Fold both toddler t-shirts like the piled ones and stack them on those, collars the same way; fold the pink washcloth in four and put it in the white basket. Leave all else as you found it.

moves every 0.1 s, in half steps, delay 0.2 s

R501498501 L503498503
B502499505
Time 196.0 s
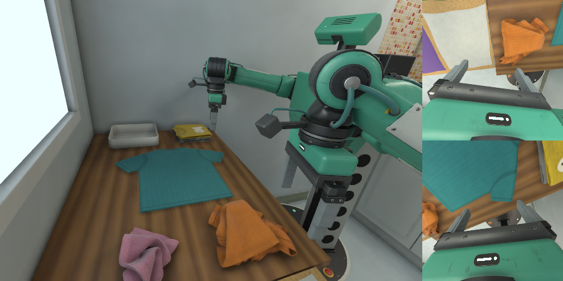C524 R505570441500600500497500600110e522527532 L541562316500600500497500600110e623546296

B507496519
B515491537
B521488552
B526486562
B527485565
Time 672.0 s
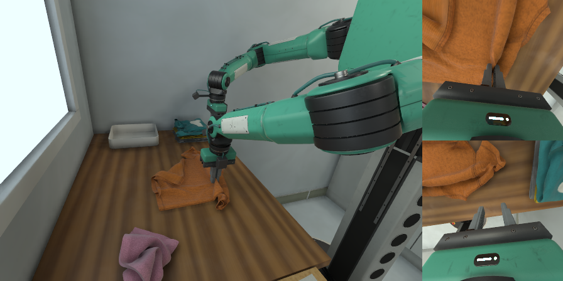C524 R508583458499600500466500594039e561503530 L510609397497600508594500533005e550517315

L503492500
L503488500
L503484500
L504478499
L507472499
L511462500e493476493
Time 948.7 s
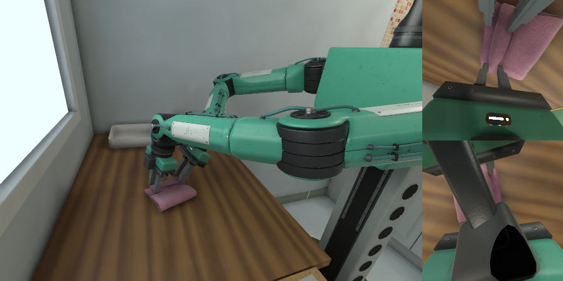C524 R476605395451583474441491580023e520539498 L460607380478597496563511423023e542533323

R496474504 L496472504501500501500
R501466501500500500506 L500464500501500501506
R516458496 L511458489500500500500e497474483
R534454489499498499505 L523456478497500497505e499468473
R560450481497498497500 L534450461497500497500
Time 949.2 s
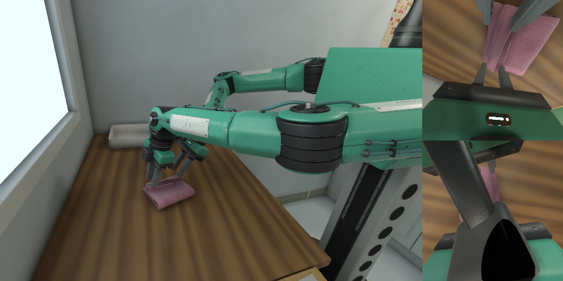C524 R476598396451583474441490580029e520536500 L459600380477597497563512423029e542529322

R571450478497498497500 L543450452497500497500
R552466485 L531466463
R521486493e496492496
hold
hold
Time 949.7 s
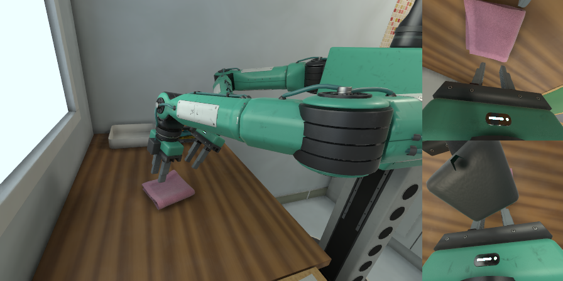C524 R488589392453584472439492579034e519533500 L466591372479598495563510423034e543522310

hold
hold
R504498496 L504496496
R503498494 L504498496
hold
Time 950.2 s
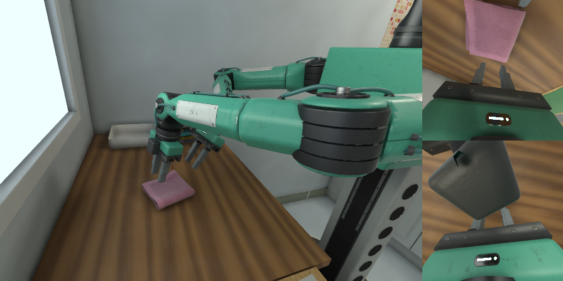C524 R488589392453584472439493579034e519533499 L466591372479598495563509423034e543522310

hold
hold
R503498497501500499500 L511486480501494499503
R503498494504500496500 L519476459503490497506
R501498490507500493500 L523470444504488496500
R502498487507500490497 L526468438506486494505e516486448
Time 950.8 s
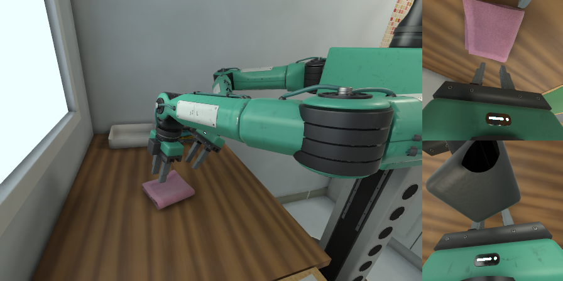C524 R488589392454584473439493579034e518533498 L467589370480598495565509425040e545521305

R499500487507500490500 L529464432506484494500e519480442
R499502487509500492500 L532464430506482494504
R499504484510498490500 L536468428506482492500
R496496482510500490500 L534464427507480493503
R496500482513500487500 L537468427509478494500
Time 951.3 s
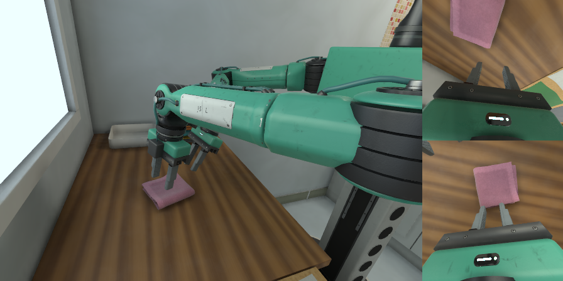C524 R488590389461590479439492578031e515531491 L474581353485599497576509435049e551517288

R494502480516500485500 L541470431510474493500e537490435
R492508477518500485500 L550472434510472493500
R492512477520502483500 L557474441510472496504
R490516476520502483500 L565476447510472496500
R487516476518500485500 L571478452511472494500
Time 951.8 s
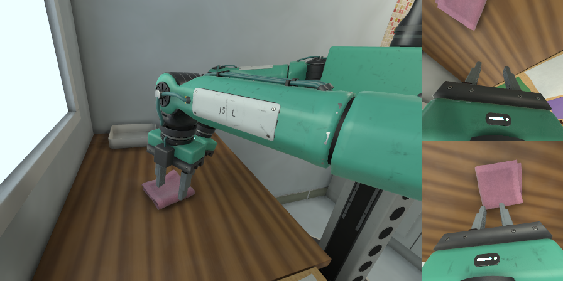C524 R485592383475597493437489577031e510530478 L486573333491600504590510457056e563515270

R487520476518500485500e493504462 L572480459510472496500e558494440
R486522477517500486500e491506433 L574484467510474496503
R486522477516500487500e492504432 L571484472510476496500
R486518477514500489500 L567486476507480496500
R487518482513502490500 L560490481507482496500
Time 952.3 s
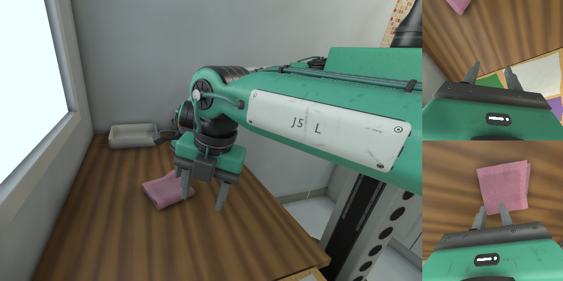C524 R481597377488599507436486576031e507530461 L503569323492599510597510479059e579514254

R490516484511500492500 L550492488506486497500
R494508491 L530496493503492497500
R499502499501500499500
hold
L501498504500500500500
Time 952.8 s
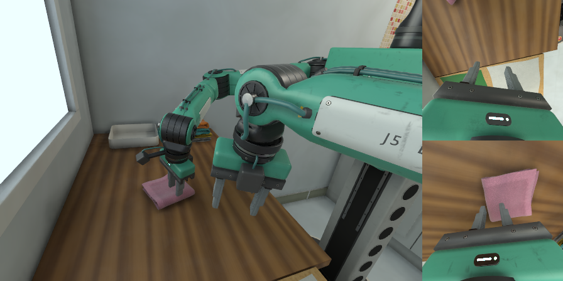C524 R479601372495599516435484574031e507531452 L515567319493599514599508492059e587514248

hold
R503496500
R503496503 L500498503
hold
hold
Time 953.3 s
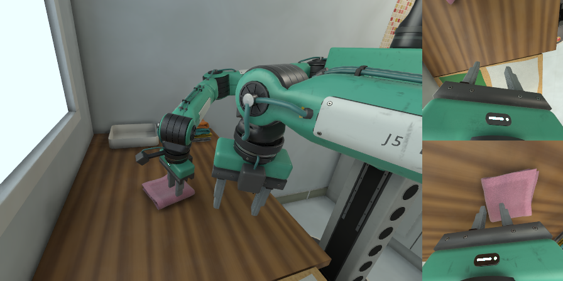C524 R479600373495599516435485575031e507531452 L515567319493599514599508492059e587514248

hold
hold
R501504501
R500512503501500501500
R501520501
R500522500503500503500
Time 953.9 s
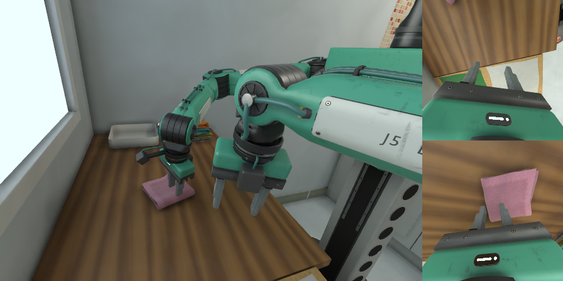C524 R479602373495598517435484574031e507532452 L515567319493599514599508492059e587514248

R500522500
R500520500503500503500
R501520501
R501516501
hold
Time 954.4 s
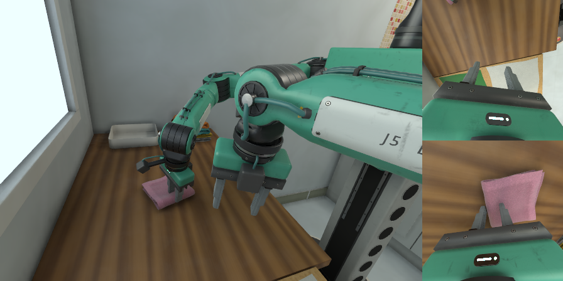C524 R478607372493598519436481574031e508535450 L515567319493599514599508492059e587514248

hold
R501500501
hold
hold
hold
hold
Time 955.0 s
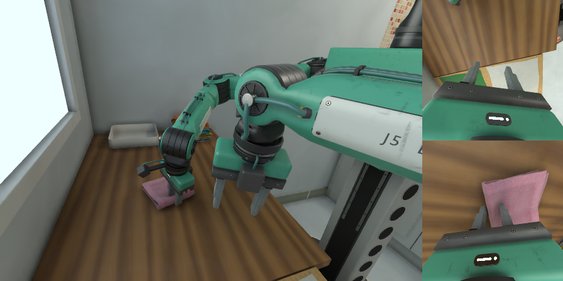C524 R478609373493598519436481574031e508536450 L515567319493599514599508492059e587514248

R500500503
hold
hold
R503502503
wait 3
R500502503500500500496
hold
R499500504500500500492
hold
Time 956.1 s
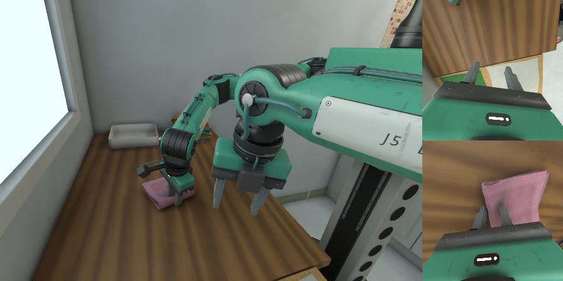C524 R478610373493598519436481574027e508536450 L515567319493599514599508492059e587514248

R500502503500500500494
R500502506
R500500506500500500494
hold
R499502504500500500495
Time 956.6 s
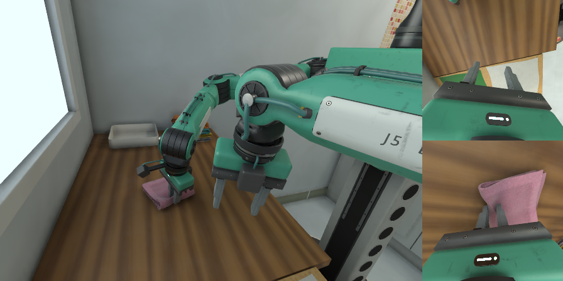C524 R478609373493598519436481574014e508536450 L515567319493599514599508492059e587514248

hold
R499502507500500500494
hold
R500504506500500500495
R500504506500500500495
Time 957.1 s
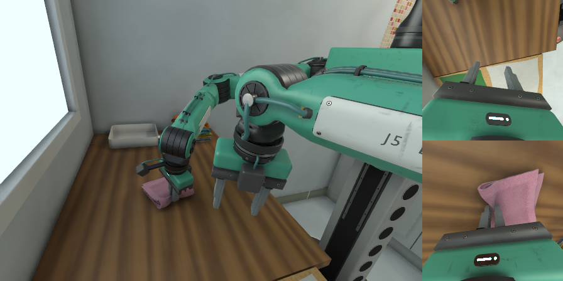C524 R477609373493598519436481574009e508536450 L515567319493599514599508492059e587514248

R500502506
hold
R501502504
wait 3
R501492501501500501500
R503486500506498503500
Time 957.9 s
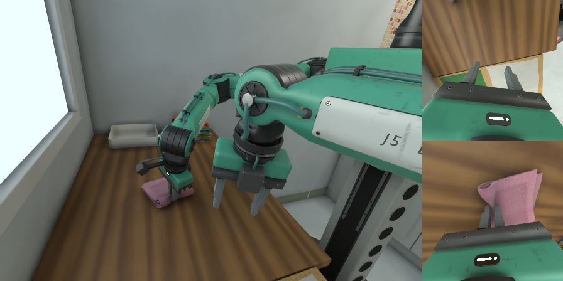C524 R477608374492598519436481574008e508535451 L515567319493599514599508492059e587514248

R503478500507498504500
R503472500507498507500
R503464500507498507500 L503498503
R503458500508498506500
R499452501510496507500
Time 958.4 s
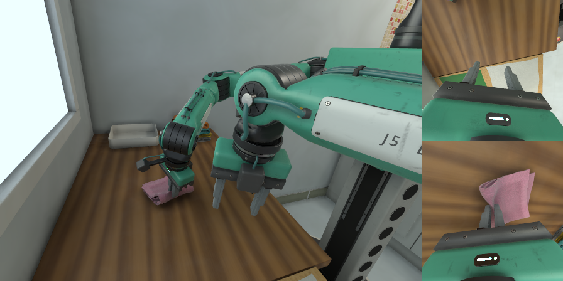C524 R477602374487596525436473572008e507532449 L515567320493599514599508492059e587514248

R499450504511494509500
R496446507510490510500
R494444508510488510500e497462497
R491440511510488510500e497456497
R493440513508488509500
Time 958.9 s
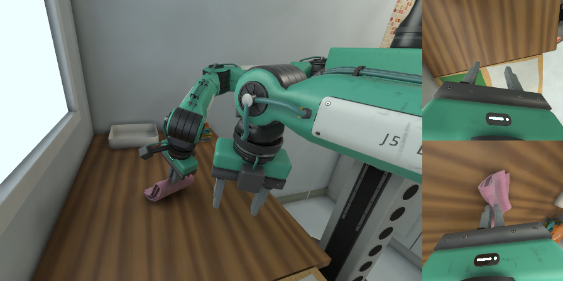C524 R476590374479593531434463565008e506524447 L515567319493599514599508492059e587514248

R489444517507484507500
R484446521507480507500
R477452528506478506500
R473456535503476503500
R471462537501478501500
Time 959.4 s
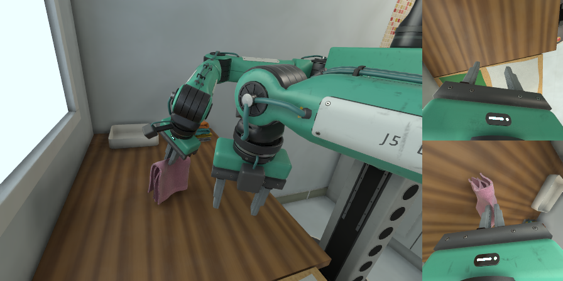C524 R471575380467589532426454550008e506514452 L515567319493599514599508492059e587514248

R477468534503482503500
R487480521
R496492507501496501500
hold
hold
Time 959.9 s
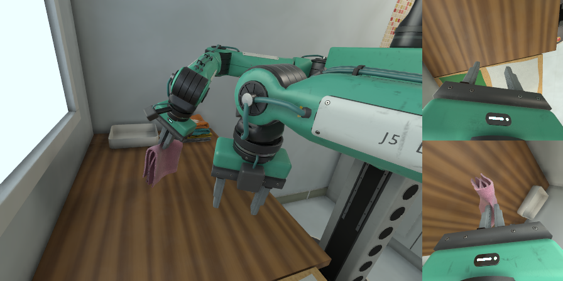C524 R467569385463588529422453542008e506510459 L515567320493599514599508492059e587514248

hold
hold
R503500503
R501500504
hold
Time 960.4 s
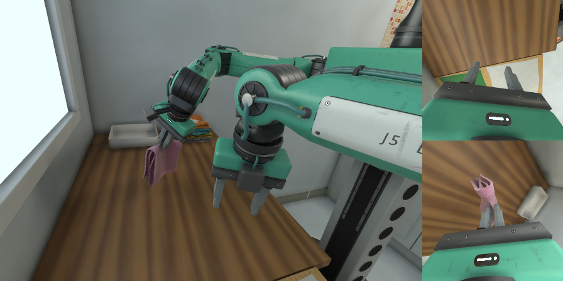C524 R467569385463588529422453542008e506510459 L515567320493599514599508492059e587514248

hold
hold
hold
hold
hold
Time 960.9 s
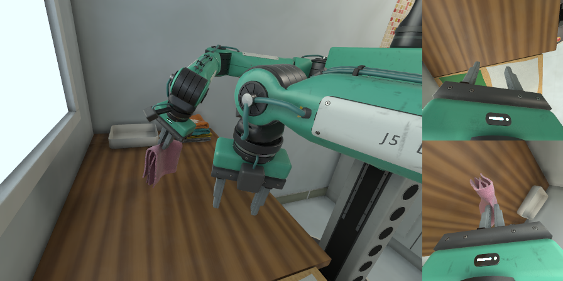C524 R467570385463588529422453542008e506510460 L515567320493599514599508492059e587514248

hold
hold
hold
hold
hold
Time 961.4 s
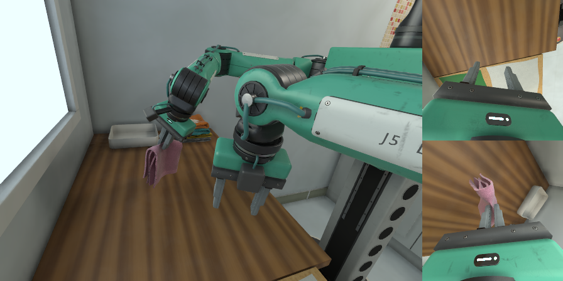C524 R467570385463588529422453542008e506510460 L515567320493599514599508492059e587514248

hold
hold
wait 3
R501498504500498500500
R491494514500496500500
R481490527500492500500
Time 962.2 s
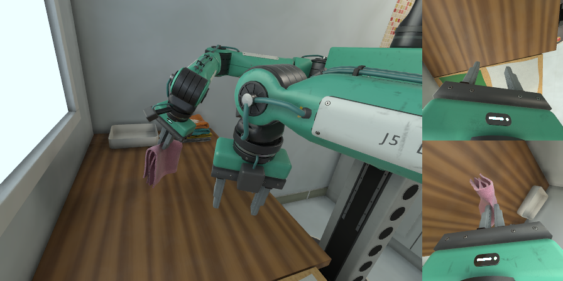C524 R467570385463588529422453541008e506510460 L515567320493599514599508492059e587514248

R476488538500490500500e504490533
R473486544500488500500e505486537
R470484546501486501500
R467484549501486501500 L501498501
R463486553501484501500
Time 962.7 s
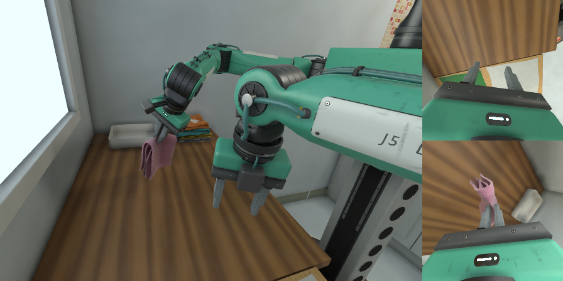C524 R460567394460588526419453534008e508508469 L515567320493599514599508492059e587514248

R459484558501484501500
R459484561501484501500
R459484563501482501500
R457488565501482501500e517498551
R456490569501482501500e518496550
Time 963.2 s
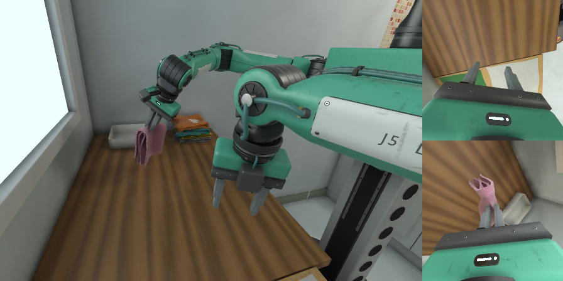C524 R449564409456587521415452522008e511507483 L515567320493599514599508492059e587514248

R454492570501480501500e518498547
R454492570501480501500
R454494573501480501500
R454498573501480501500
R454500573500480503500
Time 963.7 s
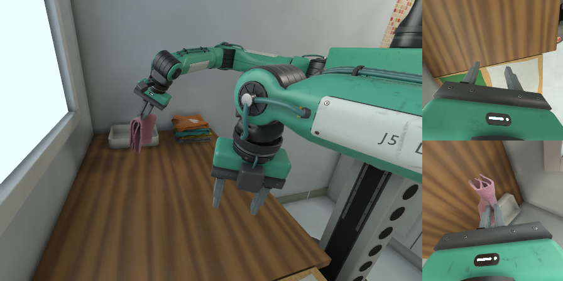C524 R435562430452587513413451505008e517507497 L515567320493599514599508492059e587514248

R454498573501480504500
R456500575501480504500e517508531
R456500572503480503500e514502523
R459502569503480503500
R459502569501480501500
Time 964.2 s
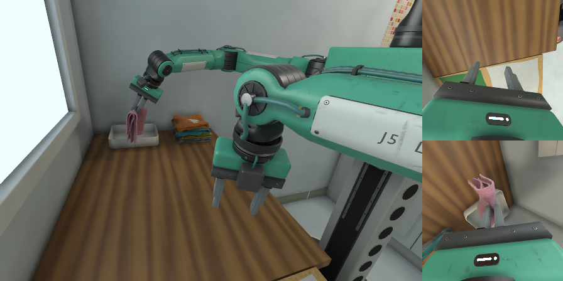C524 R424562447448585505415449491008e522509507 L515567320493599514599508492059e587514248

R460502568500480503500
R464504566501482504500
R467506563503484503500
R469504556501484501500
R469506554501484501500
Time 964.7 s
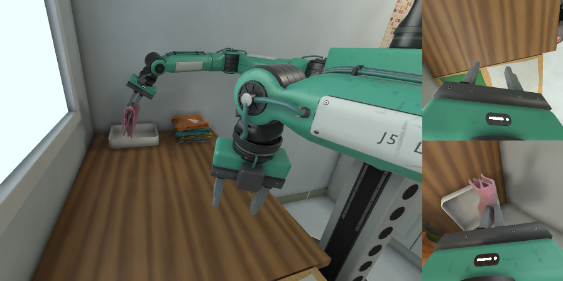C524 R413564465446584497418447476008e525512511 L515567320493599514599508492059e587514248

R473506549501486504500
R476504544501488504500e494506491
R481504538501490501500
R490500521
hold
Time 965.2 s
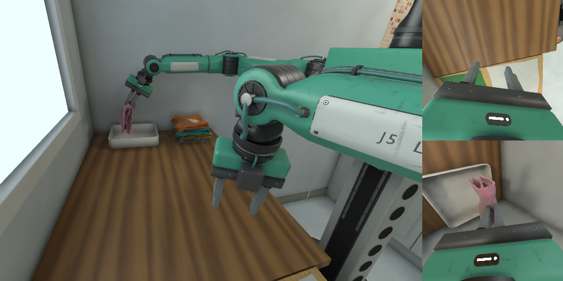C524 R405566479446584491423446466008e525515511 L515567320493599514599508492059e587514248

hold
hold
R503496500
hold
hold
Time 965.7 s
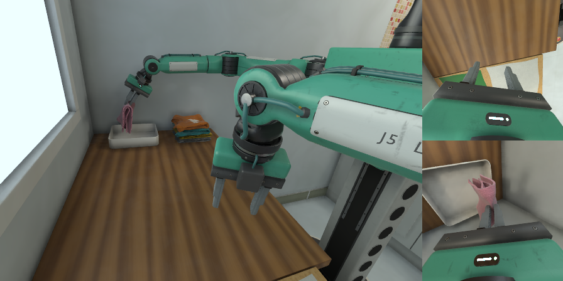C524 R405566479446584491423446466008e524515511 L515567320493599514599508492059e587514248

hold
hold
hold
hold
hold
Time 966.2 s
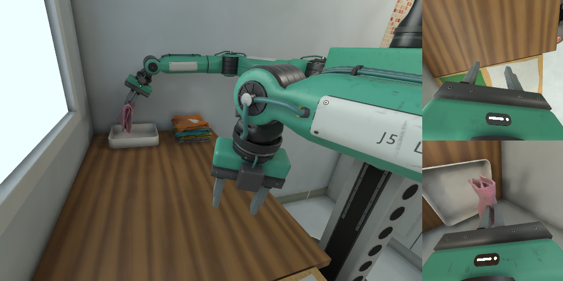C524 R405567479446584491423446466008e524515511 L515567320493599514599508492059e587514248

hold
hold
R496502496
R489508494500498503500
R486512491
R486514494
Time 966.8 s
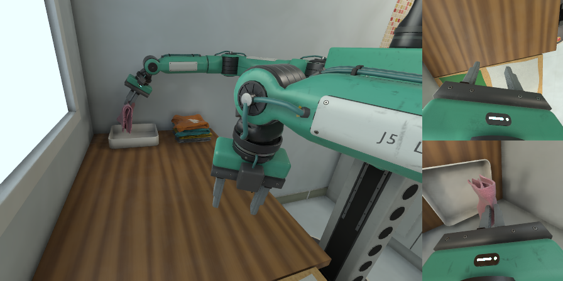C524 R404568478445583491423446466008e523516509 L515567320493599514599508492059e587514248

R486516494
R489518494500498503500
R493520496
R499522499501498504500
R501526499
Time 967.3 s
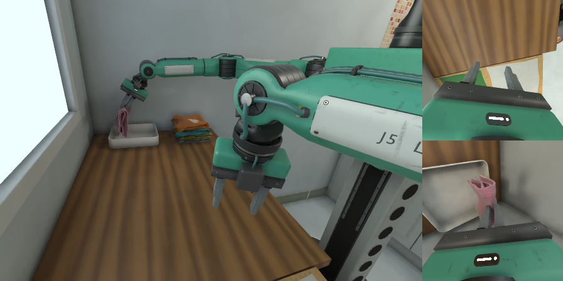C524 R400572477444583491424445466008e521519505 L514567320493599514599508492059e587514248

R506528500500500503500
R511528500
R517524503
R528520509
R541518513e520500531
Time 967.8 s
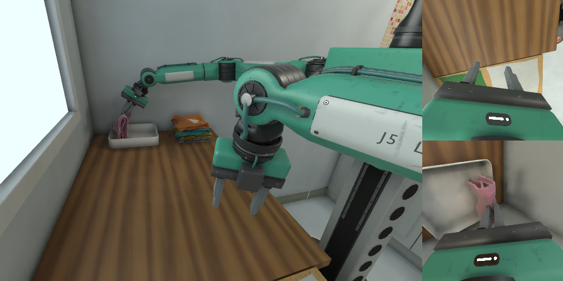C524 R401581477443582491425444466008e522522507 L514567320493599514599508492059e587514248

R549516516e522498537
R547516516500498497500e527498533
R541520513501500496500
R534524512503500494500
R530526507504500493500
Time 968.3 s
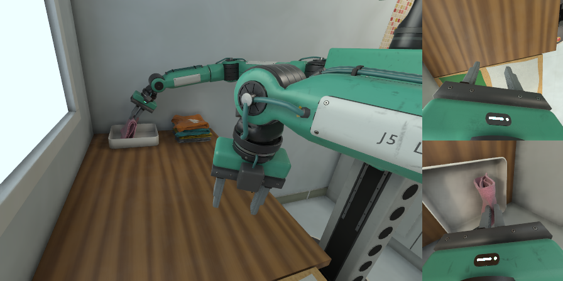C524 R411586481444582491424445466008e529522516 L515567320493599514599508492059e587514248

R527528507503500492500
R524528507503500492500
R523530506503500492500
R521530504504502490500
R518530504504502487500
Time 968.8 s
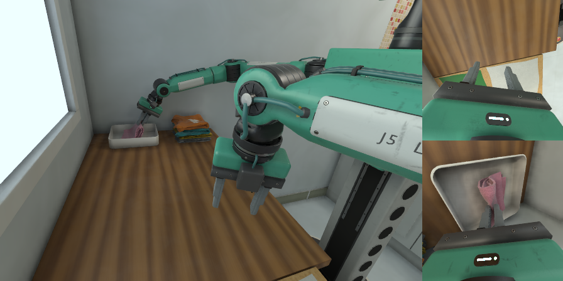C524 R417594484450586493420451465008e530523518 L515567320493599514599508492059e587514248

R514528503504502487500
R514524503504502487500
R511518503504502490500
R510516501504500490500
R506514500504500490500
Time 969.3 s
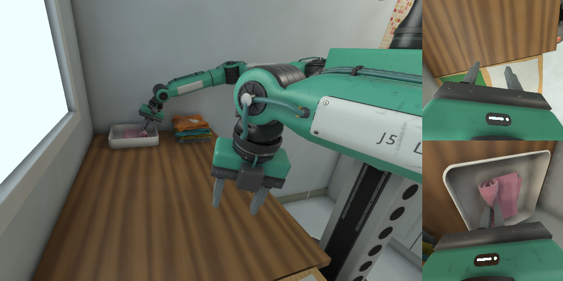C524 R421602485458591497415460465008e528525515 L514567320493599514599508492059e587514248

R506510500504502493500
hold
hold
hold
hold
